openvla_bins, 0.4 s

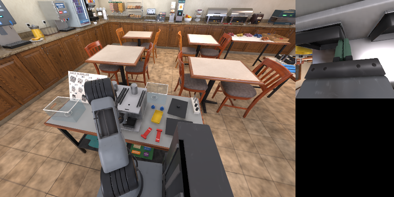R -198 177 894, 11 24 96, -98 -14 15, 2. Base. Head -83 43. Camera 1530, 0 -73 -68

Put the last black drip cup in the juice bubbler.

128 122 121 127 127 128 0 128 128 128 128 128
